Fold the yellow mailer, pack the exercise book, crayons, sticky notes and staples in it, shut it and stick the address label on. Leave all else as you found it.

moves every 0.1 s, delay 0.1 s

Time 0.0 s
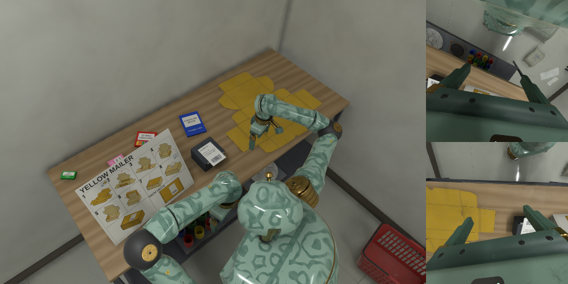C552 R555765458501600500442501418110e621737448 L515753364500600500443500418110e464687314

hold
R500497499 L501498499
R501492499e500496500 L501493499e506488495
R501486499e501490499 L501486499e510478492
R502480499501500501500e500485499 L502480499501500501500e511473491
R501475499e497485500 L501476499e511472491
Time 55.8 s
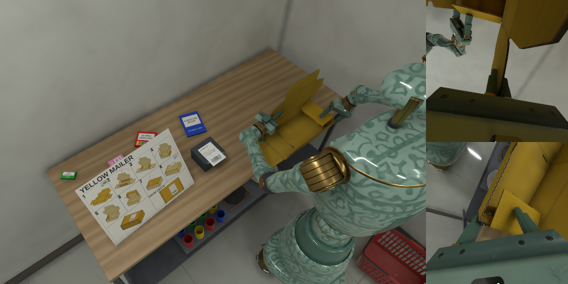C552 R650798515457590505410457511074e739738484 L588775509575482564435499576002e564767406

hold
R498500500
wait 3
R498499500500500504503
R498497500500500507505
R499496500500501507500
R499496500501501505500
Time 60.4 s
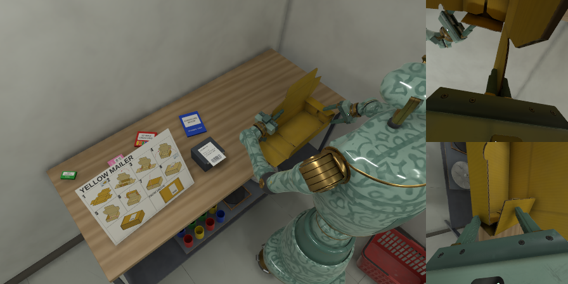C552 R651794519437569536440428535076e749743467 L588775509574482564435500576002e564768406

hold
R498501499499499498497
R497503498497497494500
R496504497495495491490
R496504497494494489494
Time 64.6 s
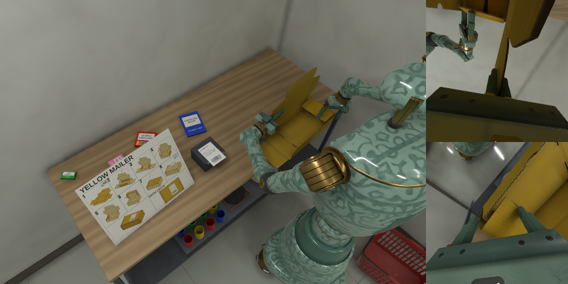C552 R651798519477597497404477487087e729741489 L588775509574481564435500576002e564768406

R497498500499502506500
R497497501499504506500
R495498500500505504500
R494498500500507503500
R493499500500510502500
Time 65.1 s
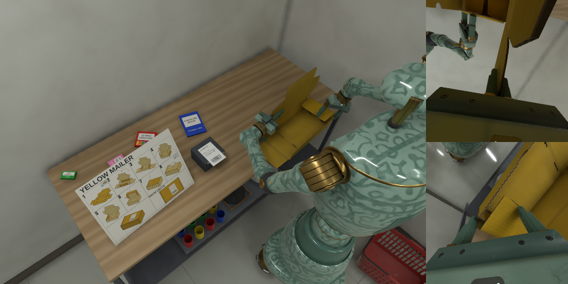C552 R650797520469595498405469491088e731741488 L588775509574481564435500576002e564768406

R493499500500513502500
R493500500500514501500
R494500500500512501500
R496500499
hold
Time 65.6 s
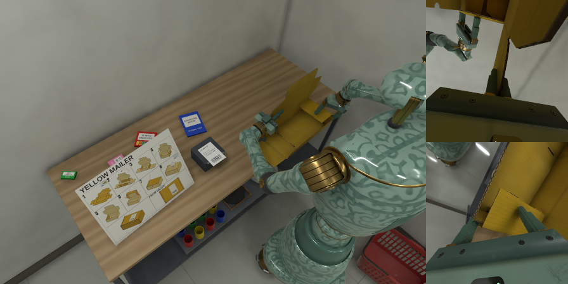C552 R647797520468594505406467511088e730742487 L588775509575481564435499576002e564767406

hold
R498500501499506501500
R499500504499511500500
R500500505499514500500
R501500506499514499500
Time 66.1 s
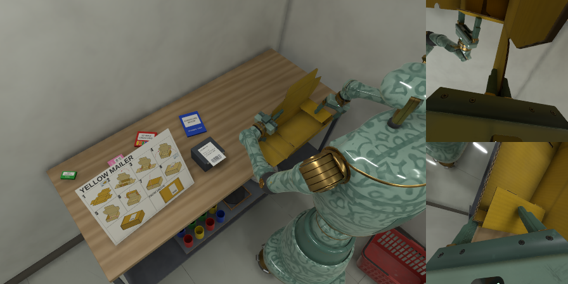C552 R647797521469595507407468519088e730743487 L588775509574481564435499576002e564767406

R501501506499512498500
R501502506499509497500
R503502506
R504503505498503499503
R505503504499503500500
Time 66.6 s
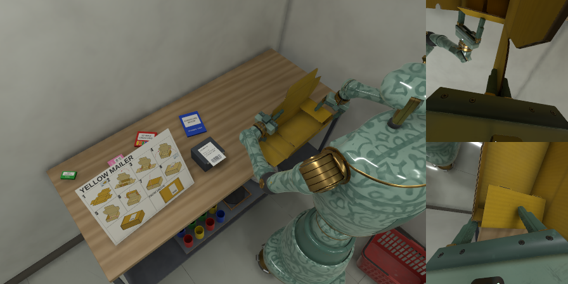C552 R648797523472595511410470533089e729743488 L588775509574481564435499576002e564768406

R505504502500504500504
R504506500501504503500
R503507499502504505500
R502507499503505507500
R500507499503505507500e509507486
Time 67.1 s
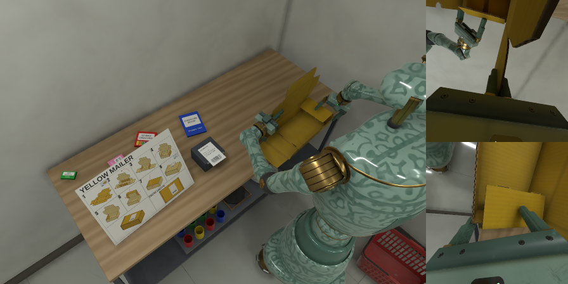C552 R649798524467593514414464536096e732743485 L588775509574481564435500576002e564768406

R500507499501504505500
hold
hold
hold
R499504500499501500500
R498503501499500500497
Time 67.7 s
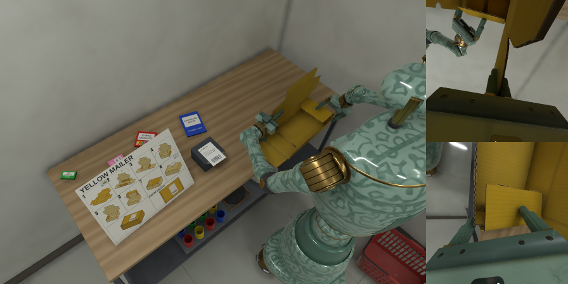C552 R649799524460590519418456537096e735744482 L589775509574481564435499576002e564768406

R497502501500499501500
R497502502500499502496
R497500501501499504500
R498499499502499505500
R497499497502499504500
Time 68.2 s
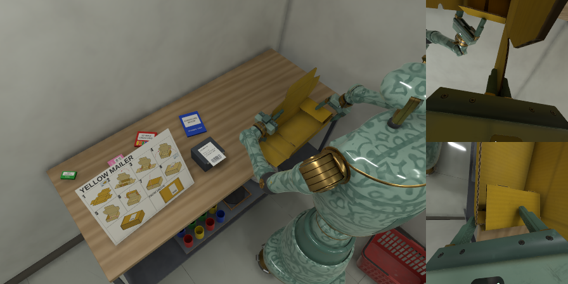C552 R648799525457588519419453535092e736744481 L588775509574481564434499575002e564768406

R496500496501498503500
R495500495500498503500
R494500495499498502500
R493500495
R493500495500499502500
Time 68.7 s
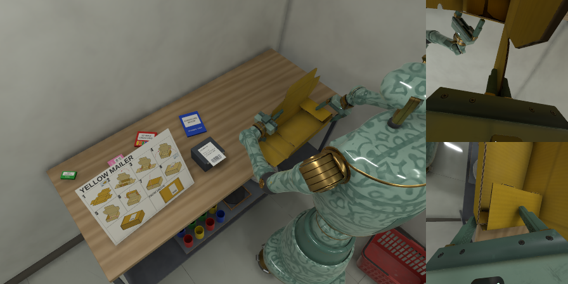C552 R648798523453586519420449531092e737744480 L588775509574481564434499576002e564767406

hold
hold
hold
R494501498498500500500
R494501498497499499500
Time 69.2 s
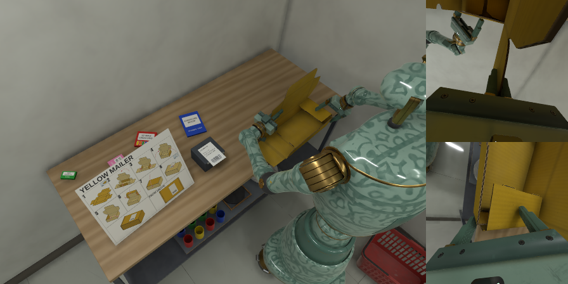C552 R647798523454586519419450530092e737744480 L587775509574481564434499575002e564767406

R494501497498497500500
R493500497499494501500
R492500497499493501500
R492500498499493500503
R492500498499493501500
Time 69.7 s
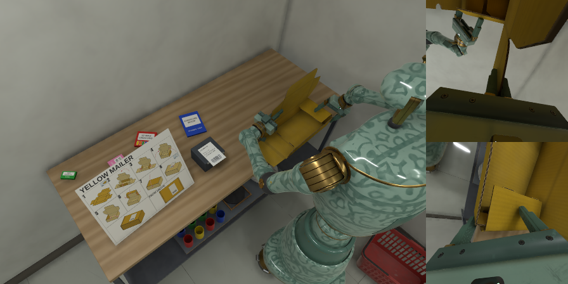C552 R647799522456589514415454524093e735744482 L587775509574482564434498575002e564767406

R493500497499493502500
hold
R494499499500498503500
hold
hold
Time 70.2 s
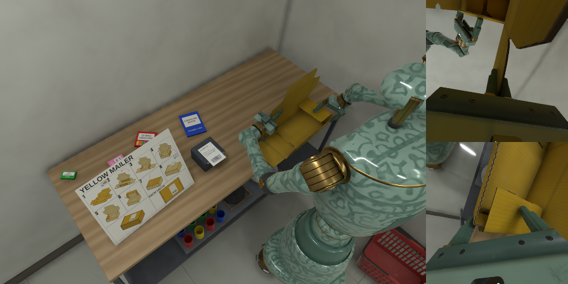C552 R646799521456590509412455517097e734744483 L587775509574482564434498575002e564767406

hold
R495501499499500500497
R496502500499500497500
R497502500499500497496
R499502500499499497500
R502501500499499497500
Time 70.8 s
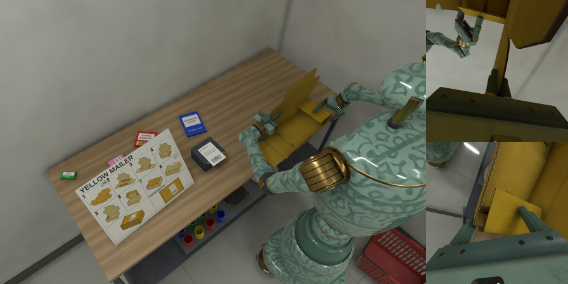C552 R646799522461592509410460517094e732744485 L587775509574481565434498575002e564768406

R504500500498498497503
R506499501498497495500
R506498502499496493503
R505497503499492492500
R503497504499488492496
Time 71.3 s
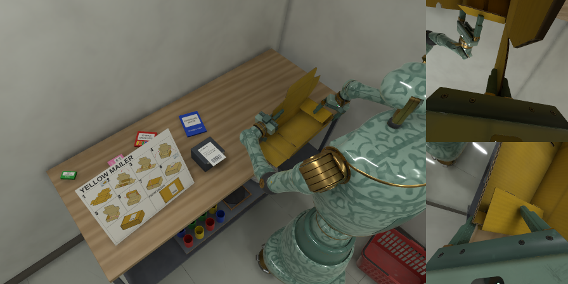C552 R648799522468595505406468513097e730743487 L588775509574481564435500576002e564768406

R501497506500486493500
R499497506500486494492
R497498505500488496500
R496499504500490498493
R495499502500494502500
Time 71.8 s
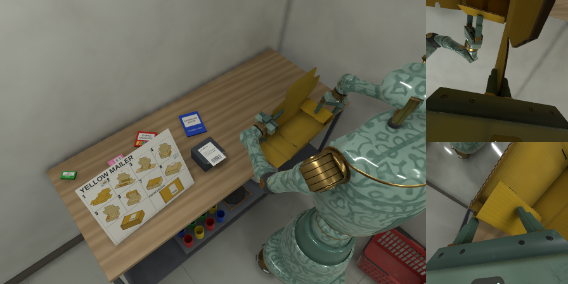C552 R648797525478598498403478490085e724741492 L588775509574481564435500576002e564768406

R495499500500498505500
R496498498499501508500
R495496497498501511500
R495497496499501509500
R495498495500500505497
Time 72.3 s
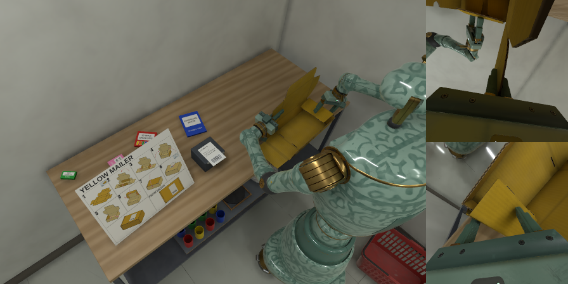C552 R645796525468595495406467486079e725742491 L588775509574481564435500576002e564768406

R495499495500499502497
R494500495500498501500
R495500496
hold
hold
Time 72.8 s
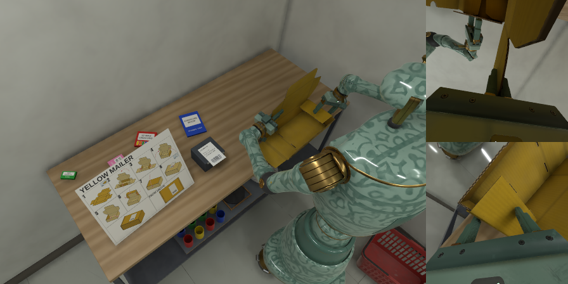C552 R644796523464593495408464484076e726742490 L588775509574481564435499576002e564767406

R497500498499500500500
R496502498500499495500
R496504499501498491496
R496505500502498490500
R496506501502499490496
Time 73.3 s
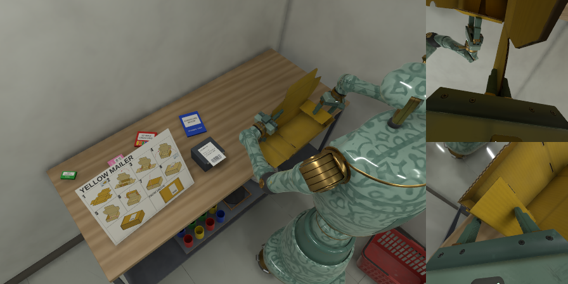C552 R644797523472596496406471482073e723742492 L588775509574481564435499576002e564767406

R497507501501498491500
R497508501501498491495
R497510502501498491500
R500500500500500501500 L500500501500500500500
L500500501
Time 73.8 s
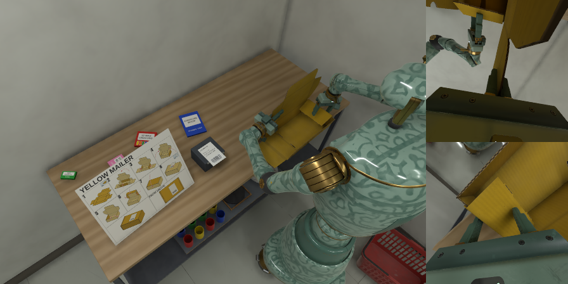C552 R643797524487599498404487477066e716741495 L588775509574481564435499576002e564767406

hold
hold
hold
hold
R499500499497501505500
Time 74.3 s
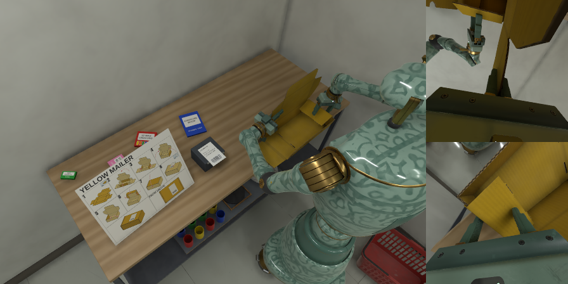C552 R643797524483599498404483478065e718741495 L588775509574481564434499576002e564768406

R499498498495501510497
R501498498496499512500
R502498498497498512490
R504499498497496511500
R503500498498495509493
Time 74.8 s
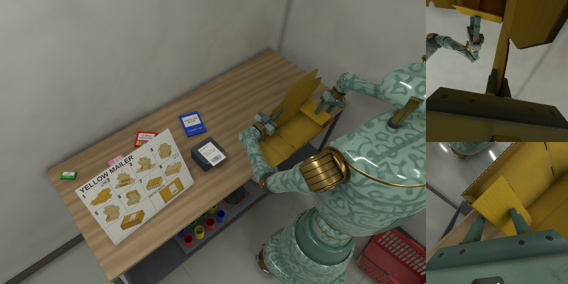C552 R644796524469595492408468478056e724742492 L587775509574481564434499576002e564767406

R503502498500496501500
R502504498501497493500
R502505499502499490500
R504506500502502491507
R506506500502508492500
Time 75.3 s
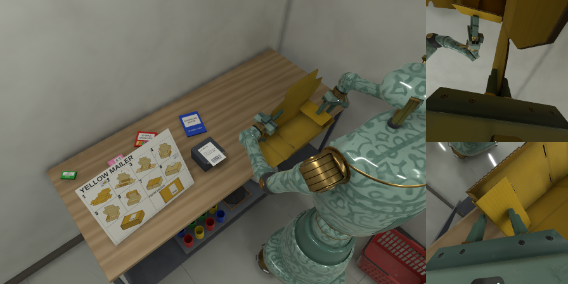C552 R645796523469595490410468472049e724741492 L587775509574481564435499576002e564767406

R508506498501513491517
R509505497500516492500
R508504496500518494511
R508504494500519495500
R507503494500518496509
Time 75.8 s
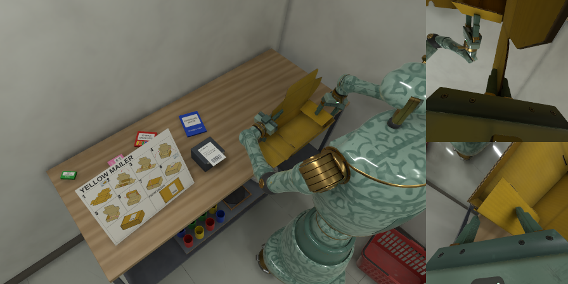C552 R648797522479598498403478493080e725740492 L588775509574481564435499576002e564768406

R506503494500517496500
R505502494499515496505
R504502494499514497500
R502502495500513498500
R501503496500511498500
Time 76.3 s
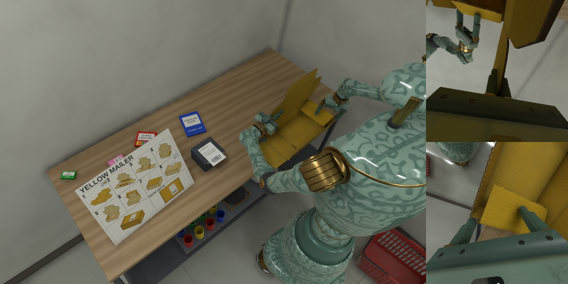C552 R649797519483598504404482522095e727740492 L588775509574481564435500576002e564768406

R500502497499510498500
R500502498499506499500
hold
hold
R501502500500501499497
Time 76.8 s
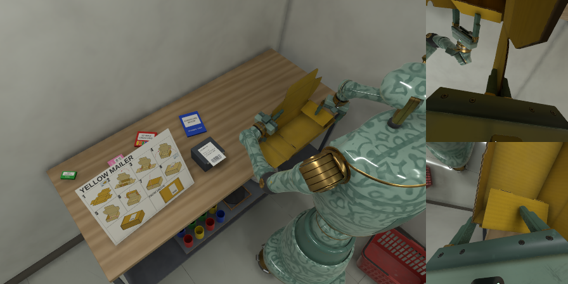C552 R649797518483598506408482534095e727740491 L588775509574481564435499576002e564768406

hold
hold
hold
hold
hold
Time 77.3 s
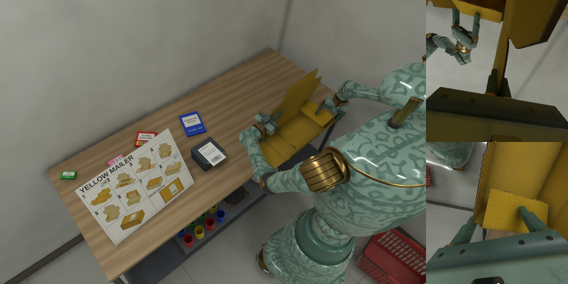C552 R649797518483598506408482534093e727740491 L588775509574481564435499576002e564768406

R500502500499500499497
R499502501500497499497
R498502501500495498496
R498502501499494498500
R497502502499494497500
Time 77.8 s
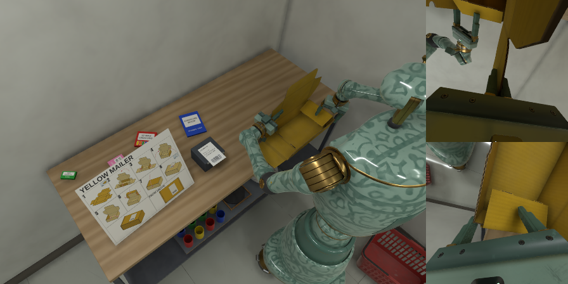C552 R649798518484598506406483530088e726740491 L588775509574481564434499575002e564768406

R497503502499494497500
R496503503499495497497
R496502503499497497500
R496501503499499497500
R496501504500500497500
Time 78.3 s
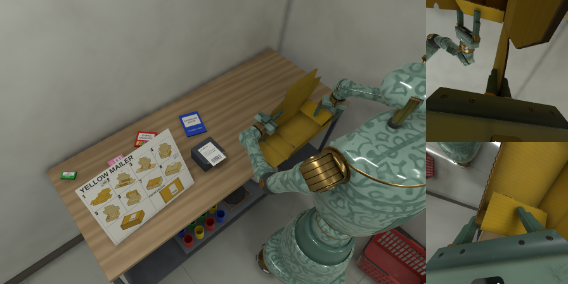C552 R647799519488599502403487521086e722741493 L587775509574481564434499575002e564768406

R496502504500500497497
R497502503499502495500
R499503502499503494500
R499504501498504494500
R500503501499504495500
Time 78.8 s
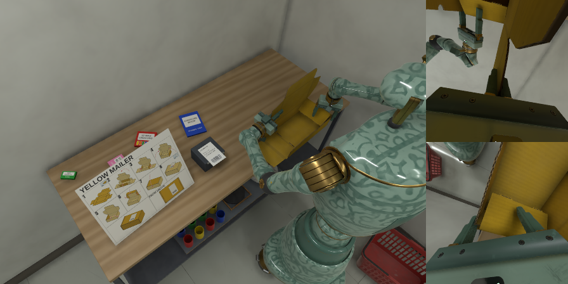C552 R646800520496600501403496523083e716741495 L587775509574481564434498575002e564768406

R500502501
R500501501500501499497
R500501501500501500497
hold
hold
